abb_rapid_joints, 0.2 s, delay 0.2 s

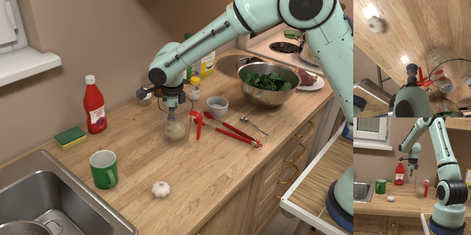R joints 71 32 3 99 -2 49 -51, 404 -606 170, 0 0 -100, -26 -97 0, 40. Camera 1001 -50 746, -61 -55 -57, -67 74 1
MoveAbsJ [70.7,32.1,3.2,98.7,-2.2,49.0,-51.4], vmax, fine, tool0;
g_MoveTo 40.0;

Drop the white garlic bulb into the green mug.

MoveAbsJ [60.4,32.2,2.9,104.4,-2.0,43.3,-41.3], vmax, fine, tool0;
